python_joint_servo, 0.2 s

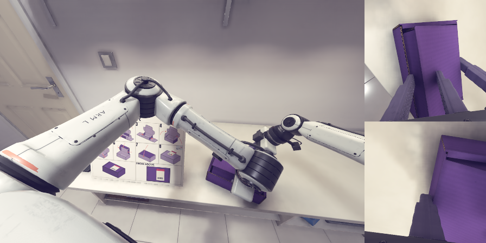R joints 88 16 -110 53 126 -60 -65, 598 -50 60, 0 44 -90, -100 1 1, 0. L joints 94 5 -106 104 60 -80 15, 460 -42 104, 49 -1 -87, 87 -1 49, 43. Torso joints 374. Base. Head 26 38. Camera 147 38 556, 71 35 -62, 44 -90 0
right.servo_j([1.531, 0.287, -1.921, 0.916, 2.202, -1.039, -1.130])
right.gripper.move(0.000)
left.servo_j([1.632, 0.082, -1.847, 1.818, 1.054, -1.398, 0.261])
left.gripper.move(0.043)
torso.move(0.374)
base.move(0.000, 0.000, 0.000)
head.move(0.454, 0.665)

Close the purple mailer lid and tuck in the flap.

right.servo_j([1.531, 0.287, -1.920, 0.916, 2.203, -1.041, -1.131])
left.servo_j([1.610, 0.098, -1.773, 1.695, 1.267, -1.382, 0.070])
left.gripper.move(0.058)
